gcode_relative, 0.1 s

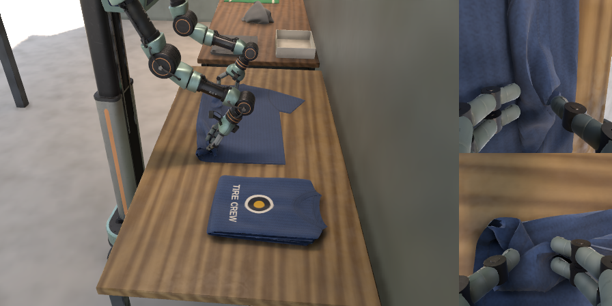R 350 -201 42, -57 3 -82, -10 99 10, 31, tips 0 -25 145, 12 23 147, -12 23 146. L 325 238 52, -54 -8 -84, -84 1 54, 30, tips 0 24 145, 12 -23 147, -12 -23 147. Base. Camera 628 -1482 924, -13 81 -58, 99 16 0

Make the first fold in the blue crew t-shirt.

T1 G91 G1 X2.9 Y0.1 Z1.6 A-0.2 B-1.7 C0.0 S37.8
T1 M100 (thumb) 0.0 -1.4 0.1
T1 M100 (index) 0.0 1.2 0.1
T2 G91 G1 X2.0 Y0.1 Z2.2 A0.0 B-1.6 C0.0 S37.5
